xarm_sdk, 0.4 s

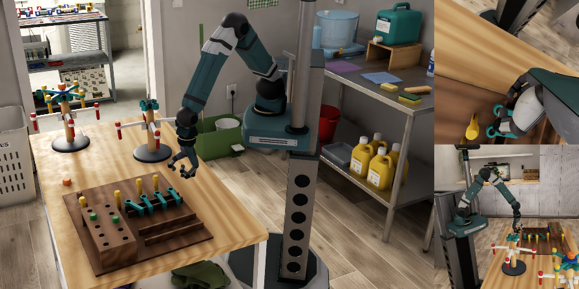R 363 361 95, 61 20 -76, -75 -17 -64, 14, tips 17 26 106, 17 68 108, 6 43 74. Base. Camera -40 1785 978, 15 -88 -46, -98 -17 0
arm.set_servo_cartesian([362.6, 361.1, 95.3, -139.8, 2.6, -75.1])
arm.set_gripper_position(127)
arm.move_thumb(16.8, 26.1, 106.0)
arm.move_index(17.1, 67.6, 108.0)
arm.move_middle(6.4, 43.2, 74.1)
base.move(0.0, 0.0, 0.0)

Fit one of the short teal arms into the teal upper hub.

arm.set_servo_cartesian([348.2, 405.3, 57.6, -142.9, -0.3, -52.4])
arm.move_thumb(16.6, 25.6, 106.2)
arm.move_index(16.5, 67.8, 107.2)
arm.move_middle(6.4, 43.3, 73.6)
